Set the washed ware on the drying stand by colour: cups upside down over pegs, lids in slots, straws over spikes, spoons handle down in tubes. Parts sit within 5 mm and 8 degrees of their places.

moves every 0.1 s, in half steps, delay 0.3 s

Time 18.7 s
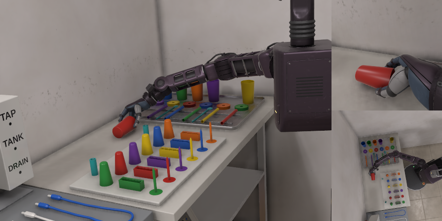C518 R452633644468574440412500548049t513508604i520569605m506570605r491535547l482535543e549585644

Rt500507500i499496500m500496500
R502498499500502500500t499500500i500499500m500499500
Rt500498500i500502500m500502500
Rt500496500i500504500m500504500
R502492496502500499500t500490500i500511500m500511500r500500501l500500501
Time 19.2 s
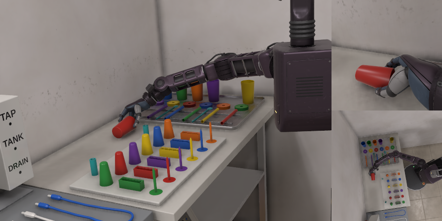C518 R451633644468574441412500548050t513508604i520570606m506570605r491536547l482535543e549585644

R501482494509498496500t500491500i500509500m500509500r500500503l501498503
R500476493518498491500t500495500r500499503l500499503
R498476491525498487500m500501500r500498505l501498503
R497478490530500483500r500499504l500499504
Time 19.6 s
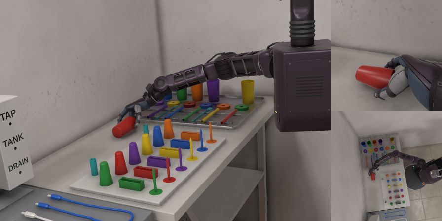C518 R451632644468574441412500548065t513500605i520578606m506578605r491536548l481535543e550585644

R495482486533500481500r500500503e477442489
R494486485536500481500r500500502
R492490483536500481500r500500502l501500501
R491494482536500481500
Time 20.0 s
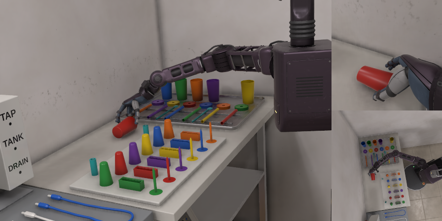C518 R451628643478588458412500548071t513497604i520581606m506581605r491534553l482533549e546574644

R491496482536500481500
R491498482536500481500
R491498482536500481500
R490498480534500482500
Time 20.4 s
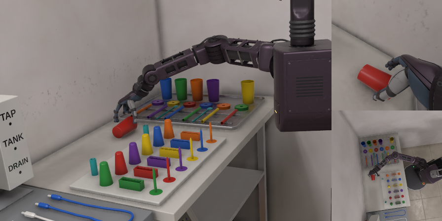C518 R450628641488597477412500548071t513498604i520581606m506581605r491534555l482533550e542568641

R492500479536500481500
R492500479536500481500
R492500479536500481500e459504455
R491500482534500482500e462518459
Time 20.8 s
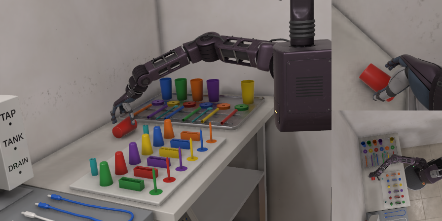C518 R448628639501600501412500548071t513498604i520581606m506581605r492534555l482533550e534564634

R493502480535500479500
R493502480536500481500
R492502479536500481500
R493502480534500482500
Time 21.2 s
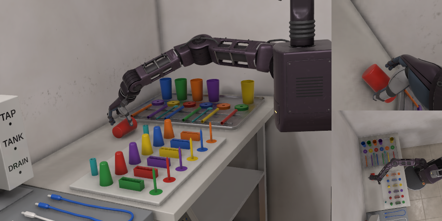C518 R446628636513596525412500548071t513498604i520581606m506581605r491534555l482533550e526564625

R492502483532500483500
R494500485526500485500
R496500488520500490500
R498500491511500494500
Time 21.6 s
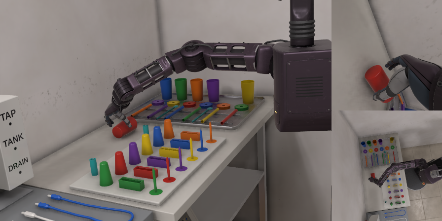C518 R445628633525585547412500548071t513498604i520581606m506581605r491534555l482533550e519567614

hold
R500498497502500499500
hold
hold
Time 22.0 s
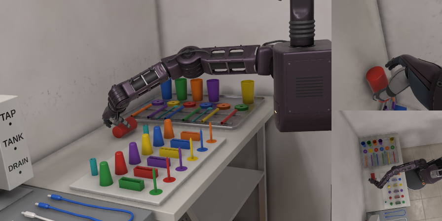C518 R444629632531577556412500548071t513498604i520581606m506581605r492534555l482533550e515571606

hold
hold
R504498499
R506498501
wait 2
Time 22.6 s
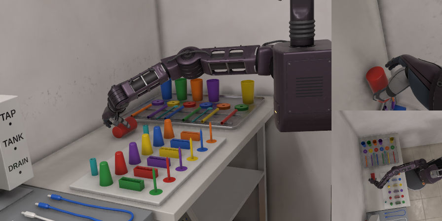C518 R444628632531577556412500548071t513498604i520581606m506581605r491534555l482533550e515571605

hold
R502508496t499505500i500496500m500495500
R502518496501502502500
R502524496t500505500i500496500m500495500
